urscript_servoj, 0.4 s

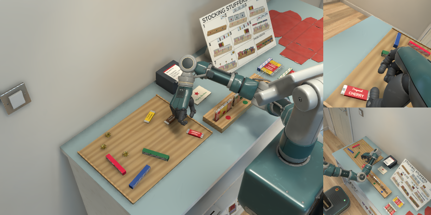R joints 53 36 -43 74 103 -105 -62, 495 -148 79, -35 3 -93, -19 98 11, 17, tips 17 24 107, 17 69 107, 7 44 74, -10 40 66, -21 39 59. Torso joints 718. Base. Camera -89 588 1149, 48 -49 -73, -72 -69 -2
servoj([0.9201, 0.6267, -0.7504, 1.2851, 1.7923, -1.8392, -1.0837])
rq_move(210)
set_thumb([0.017, 0.024, 0.107])
set_index([0.017, 0.069, 0.107])
set_middle([0.007, 0.044, 0.074])
set_ring([-0.010, 0.040, 0.066])
set_little([-0.021, 0.039, 0.059])
set_torso([0.718])
set_base([0.000, 0.000, 0.0000])

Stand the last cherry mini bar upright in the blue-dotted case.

servoj([0.9851, 0.6028, -0.9648, 1.2134, 1.7445, -1.8103, -1.2448])
set_thumb([0.017, 0.025, 0.107])
set_ring([-0.010, 0.040, 0.065])
set_little([-0.021, 0.038, 0.059])
set_base([0.000, 0.000, -0.0003])
